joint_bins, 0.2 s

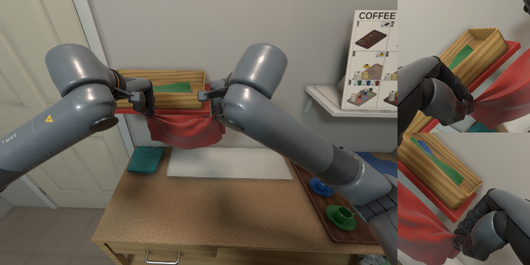R joints 60 36 -39 123 36 -96 55, 560 2 417, 24 7 -97, 92 29 25, 0, tips 17 32 123, 23 47 124, 6 48 125, -14 43 56. L joints 36 68 -14 137 51 -85 52, 542 196 418, 27 -3 -96, -95 13 -27, 0, tips 18 -37 123, 24 -51 125, 6 -46 124, -14 -43 56. Torso joints 666. Base. Head 6 38. Camera 136 9 674, 78 8 -62, 10 -99 0

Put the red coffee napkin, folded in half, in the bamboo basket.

145 115 121 117 123 124 135 0 128 128 128 128 128 128 128 128 128 128 128 128 111 135 158 126 140 135 113 0 128 128 128 128 128 128 128 128 128 128 128 128 128 128 128 128 128 128
